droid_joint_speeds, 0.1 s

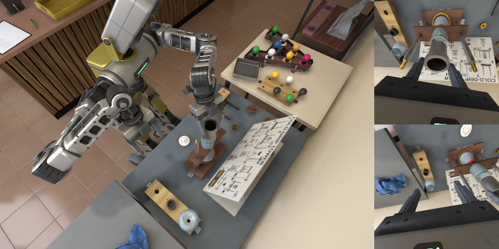R joints 127 72 -84 129 107 -109 72, 328 -287 1084, 33 -9 -94, 24 97 0, 84. L joints 102 -7 -70 66 79 -97 43, 485 -120 1060, 30 -17 -94, 49 87 0, 60. Torso joints 331. Base. Camera 586 -487 1729, -23 43 -87, 90 44 -2

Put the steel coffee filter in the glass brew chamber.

[0.00, 0.00, 0.00, 0.00, 0.00, 0.00, 0.00, 0.24, 0.00, 0.01, 0.01, 0.04, 0.00, -0.01, 0.03, 0.55, 0.000, 0.000, 0.000, 0.00]
